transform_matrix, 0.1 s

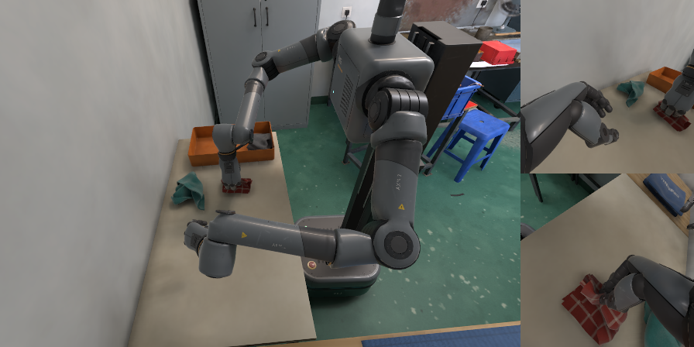R 489 43 47, 2 -38 -93, -6 92 -38, 0, tips 16 38 124, 24 49 125, 6 49 126, -13 47 121. L 543 308 142, -19 -61 -77, -96 29 1, 34, tips 16 -21 124, 26 -72 124, 6 -72 125, -15 -72 121. Base. Camera 376 719 780, 2 -70 -71, -100 2 -4
right matrix: -0.998 -0.057 0.017 0.489 -0.059 0.925 -0.375 0.043 0.006 -0.376 -0.927 0.047; gripper: 0.000; thumb: 0.016 0.038 0.124; index: 0.024 0.049 0.125; middle: 0.006 0.049 0.126; ring: -0.013 0.047 0.121
left matrix: -0.213 -0.958 -0.190 0.543 -0.736 0.286 -0.613 0.308 0.642 0.009 -0.767 0.142; gripper: 0.034; thumb: 0.016 -0.021 0.124; index: 0.026 -0.072 0.124; middle: 0.006 -0.072 0.125; ring: -0.015 -0.072 0.121
base: 0.000 0.000 0.000

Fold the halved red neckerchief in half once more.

right matrix: -0.998 -0.057 0.018 0.489 -0.060 0.924 -0.378 0.043 0.005 -0.378 -0.926 0.047; thumb: 0.022 0.073 0.106; index: 0.022 0.028 0.114; middle: 0.006 0.037 0.119; ring: -0.012 0.048 0.121
left matrix: -0.213 -0.958 -0.190 0.543 -0.736 0.286 -0.613 0.308 0.642 0.010 -0.767 0.141; gripper: 0.033; thumb: 0.017 -0.022 0.124; index: 0.026 -0.071 0.124; middle: 0.006 -0.071 0.124; ring: -0.015 -0.071 0.121
